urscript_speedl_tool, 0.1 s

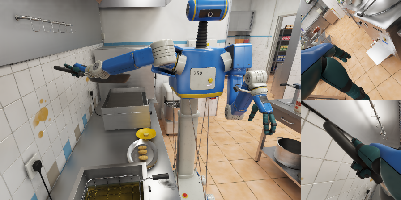R -435 213 887, -70 69 19, -47 -64 60, 0, tips 55 102 76, 22 39 74, 6 35 66. L 483 393 656, 0 100 0, -8 0 100, 96, tips 15 12 123, 21 -106 124, 4 -106 125. Base. Camera 793, -1 37 93, 100 2 0

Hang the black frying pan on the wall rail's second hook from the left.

speedl(in_tool([-0.003, 0.188, -0.152, -0.25, -0.32, 0.39]), a=5) # right
rq_move(255) # right
set_thumb([0.000, 0.000, 0.000]) # right
set_index([0.000, 0.000, 0.000]) # right
set_middle([0.000, 0.000, 0.000]) # right
speedl(in_tool([-0.001, 0.003, -0.001, 0.00, 0.00, 0.00]), a=5) # left
rq_move(0) # left
set_thumb([0.000, 0.000, 0.000]) # left
set_index([0.000, 0.000, 0.000]) # left
set_middle([0.000, 0.000, 0.000]) # left
set_base([0.000, 0.000, 0.00])
